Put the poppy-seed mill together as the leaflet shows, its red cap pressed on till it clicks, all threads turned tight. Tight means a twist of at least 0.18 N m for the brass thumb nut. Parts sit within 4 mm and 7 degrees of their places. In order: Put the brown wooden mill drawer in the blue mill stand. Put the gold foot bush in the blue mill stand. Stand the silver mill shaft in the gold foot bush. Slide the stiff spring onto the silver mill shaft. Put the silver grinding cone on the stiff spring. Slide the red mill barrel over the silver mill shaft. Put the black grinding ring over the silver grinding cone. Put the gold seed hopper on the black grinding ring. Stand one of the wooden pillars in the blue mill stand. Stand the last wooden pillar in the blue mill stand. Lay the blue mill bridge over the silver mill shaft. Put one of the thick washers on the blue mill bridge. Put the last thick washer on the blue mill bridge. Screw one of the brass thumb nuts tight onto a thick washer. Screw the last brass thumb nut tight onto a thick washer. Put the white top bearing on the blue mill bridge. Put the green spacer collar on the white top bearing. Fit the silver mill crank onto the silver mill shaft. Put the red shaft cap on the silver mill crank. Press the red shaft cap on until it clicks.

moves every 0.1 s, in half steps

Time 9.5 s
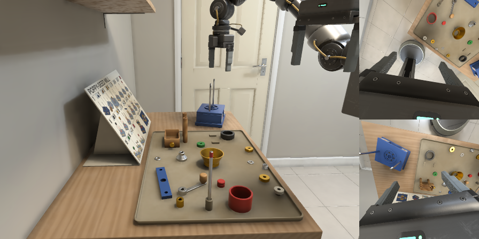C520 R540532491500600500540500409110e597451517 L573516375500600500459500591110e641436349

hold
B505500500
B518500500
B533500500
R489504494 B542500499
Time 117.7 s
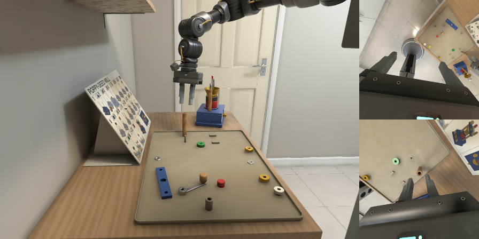C520 R506567483492599485412500548031e559472524 L560463355500600500449500586110e630383337

hold
hold
R502500500
R500510498
R497528495
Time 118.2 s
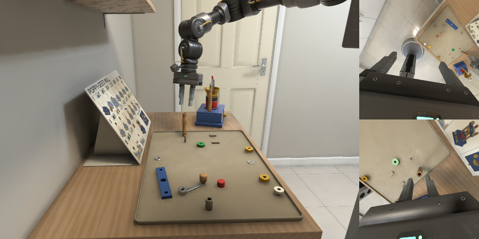C520 R506568483491598485412500548031e558473523 L560463355500600500449500586110e630383337

R495542493
R495546493
R497538495500500500500
R498524498
R498512498
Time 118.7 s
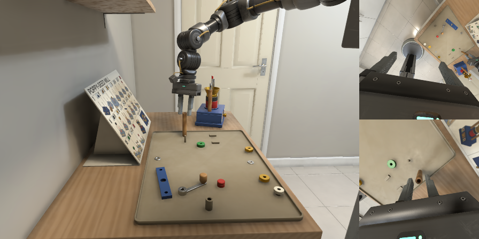C520 R505578481492599485412500548031e556479521 L560463355500600500449500586110e630383337

R500504498
hold
hold
R500498500500500500477
hold
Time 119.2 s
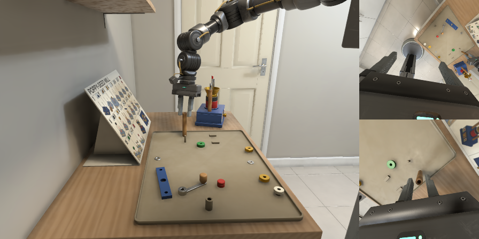C520 R505578481492598485412500548027e556479520 L560463355500600500449500586110e630383337

hold
hold
hold
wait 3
R500476500
R500452500
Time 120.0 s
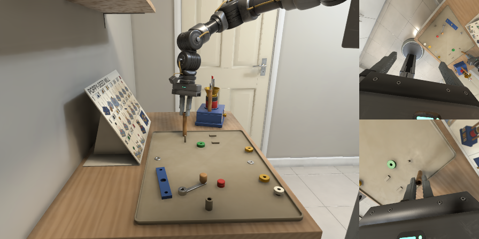C520 R505577481492598485412500548016e556478521 L560463355500600500449500586110e630383337

R502434500
R505428505
R511416520
R519408535
R529408551
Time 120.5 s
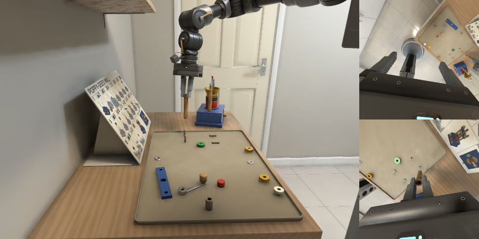C520 R507556485491598485412499548016e561467526 L560463355500600500449500586110e630383337

R535414562498502500500
R538422571e562436534
R541428575e566440530
R543432577
R542436579
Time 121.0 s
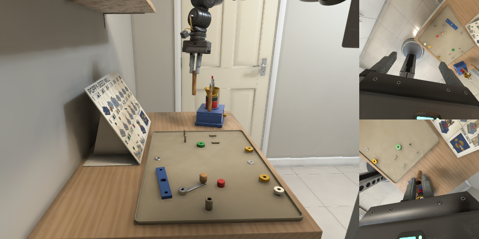C520 R517536504491598484413500549016e578449535 L560463355500600500449500586110e630383337

R542438581
R544442582500502500500
R550446585
R554452585
R556464585
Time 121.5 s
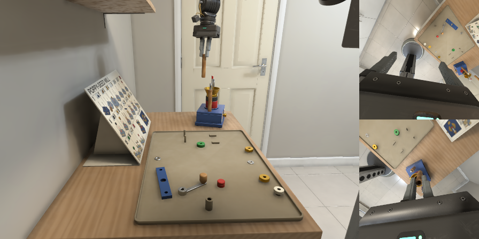C520 R529521526491598484413500550016e596435538 L560463355500600500449500586110e630383337

R560478586502502498500e552474502
R560498582e546488503
R558516574502502498500
R541530551
R524534528
